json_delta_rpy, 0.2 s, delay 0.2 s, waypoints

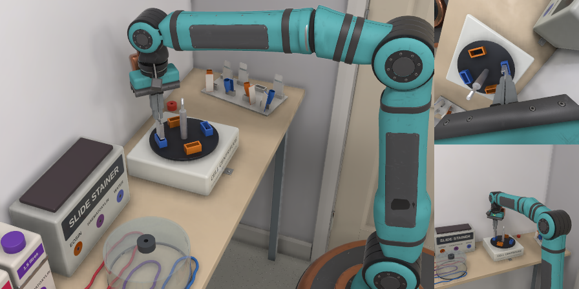R 685 -92 174, 0 0 -100, 84 54 0, 0. Camera 343 1014 943, 14 -79 -60, -99 -17 0

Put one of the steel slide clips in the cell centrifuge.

{"arm": {"position": {"x": 0.4, "y": -0.6, "z": -23.7}}}
